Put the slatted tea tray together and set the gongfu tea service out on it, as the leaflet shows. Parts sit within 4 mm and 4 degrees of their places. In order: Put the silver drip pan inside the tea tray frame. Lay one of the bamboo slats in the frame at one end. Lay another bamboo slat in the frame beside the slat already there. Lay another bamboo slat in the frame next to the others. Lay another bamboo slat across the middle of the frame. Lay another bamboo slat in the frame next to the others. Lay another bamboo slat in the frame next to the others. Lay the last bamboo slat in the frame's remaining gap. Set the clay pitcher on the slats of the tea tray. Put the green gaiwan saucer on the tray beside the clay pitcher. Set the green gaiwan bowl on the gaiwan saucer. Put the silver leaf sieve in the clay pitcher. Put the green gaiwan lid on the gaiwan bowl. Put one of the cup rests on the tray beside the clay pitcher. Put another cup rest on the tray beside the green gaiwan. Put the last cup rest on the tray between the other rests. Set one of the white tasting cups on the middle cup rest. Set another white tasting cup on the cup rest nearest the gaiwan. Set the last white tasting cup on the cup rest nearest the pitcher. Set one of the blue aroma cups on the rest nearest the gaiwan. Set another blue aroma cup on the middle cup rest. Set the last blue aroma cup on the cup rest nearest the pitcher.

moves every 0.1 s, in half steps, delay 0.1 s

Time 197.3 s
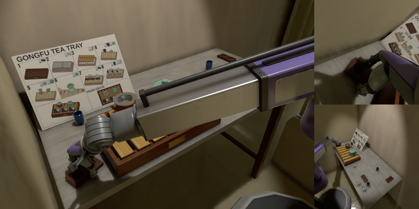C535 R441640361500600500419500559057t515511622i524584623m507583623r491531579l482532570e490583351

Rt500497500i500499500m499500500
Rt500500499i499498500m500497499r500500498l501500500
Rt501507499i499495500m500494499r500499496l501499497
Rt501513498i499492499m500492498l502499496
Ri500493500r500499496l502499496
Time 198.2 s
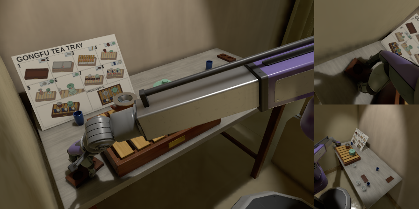C535 R441640361500600500419500559049t515514622i524578623m507578623r492530572l484530563e490583351

R503452500m499490498r500499496
R504430501r500499496l500500498
R515416507499504502500r500499496l500500498
R530414515500508500500
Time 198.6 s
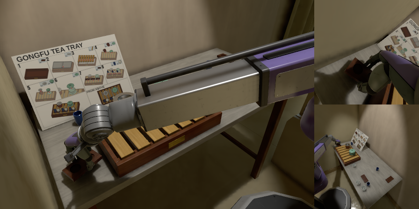C535 R441630361500600500419500559049t515514622i524578623m506578623r492529568l484530559e490576351

R549424526500512500500r500500496l500501499
R569442536500518500500
R587464546498522499500
R595478549500524497500
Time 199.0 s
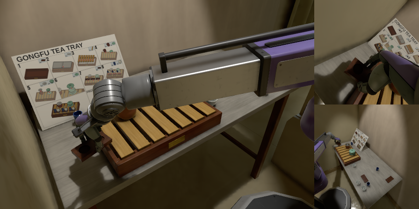C535 R452616367499600500426500567049t515514622i524578623m506578623r492528565l483531557e499563354

R596488553501526498500r500501497
R598492552501526498500
R587504546501522498500
R567518536501518498500
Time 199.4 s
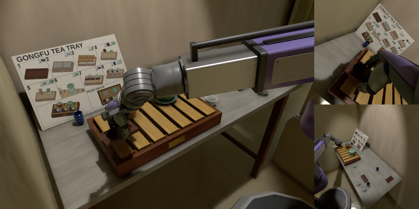C535 R472613377500600500438500579049t515514622i524578623m506578623r492529564l483531557e515560359

R543530524501512498500
R519528511
R507520504
R502508501
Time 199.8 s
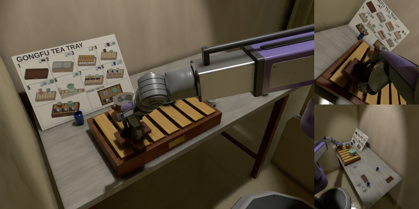C535 R479619381500600500444500583049t515514622i524578623m506578623r492529564l483531557e523564362

Rt500514497l501500500
hold
R503498500
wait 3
R502506501
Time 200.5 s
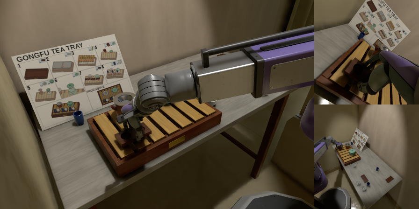C535 R479620381500600500444500583049t515514622i524578623m506578623r492529564l483531556e522565362

R502514501
R502516501
R502514501
hold
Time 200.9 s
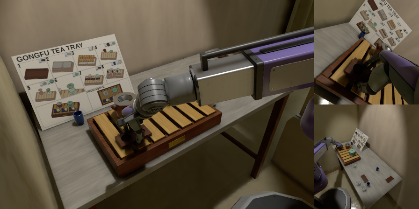C535 R479623381501600500444500583049t515514622i524578623m506578623r492529564l483531556e522567362

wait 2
Rt499511498i499493500m500493499
Rt500504500i500498500m500498500r500500499
Rt500499500i500501500m500501500r500500499l500500499
Rr499500500l499500500
Rt500499500i500501500m500501500r499500500l500500501
Rt500499500r500500501l501500501
Rt500497500i500503500m500503500r501500500l501500500
Rt500493500i500507500m500507500r500500503l500500502
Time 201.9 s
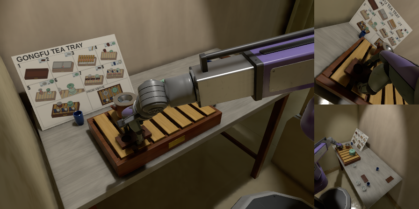C535 R479623381500600500444500583053t515512622i524580623m506580623r492529564l483531556e522568362

Rt500492500i500509500m500510500r499501506l500500508
Rt500496500m500507500l500499508
Rl500501508
Rr500500505
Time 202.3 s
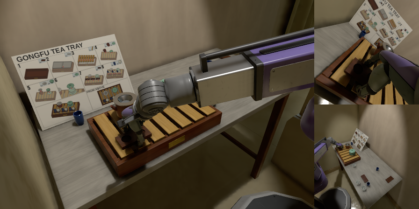C535 R479623381500600500444500583070t515504622i524589623m507589623r492530570l483530562e522568362

Rr500500505
Rr500500504l500501502
R503496500r499501503l500501502
R503484500l500501504
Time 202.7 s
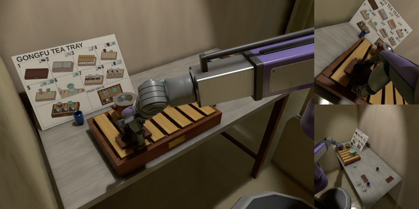C535 R479623381500600500444500583070t515505622i524590623m507590623r492530576l482532567e522568362

R502466501
R502444501
R502430501
R505416507
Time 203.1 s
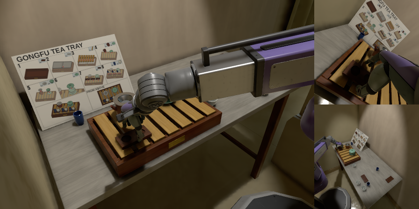C535 R479617381500600500444500583070t515505622i524590623m507590623r491531578l482532570e523563362

R510410513500502500500
R524416534500508500500
R537428552500512500500
R550454574500518500500
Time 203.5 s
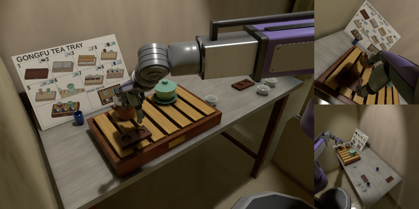C535 R481600384500600500446500584070t515505622i524590623m507590623r491531578l482532570e525548364

R561478589500522500500
R564494597500522500500
R566500598501522498500
R566502598501524498500
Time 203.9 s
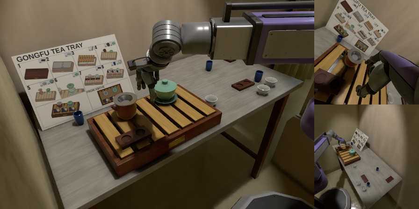C535 R492594401500600499458501591070t515505622i524590623m507590623r491531578l482532570e533543376

R567502597501524498500
R566502596501524498500
R566502596501524498500
R564504597503524500500
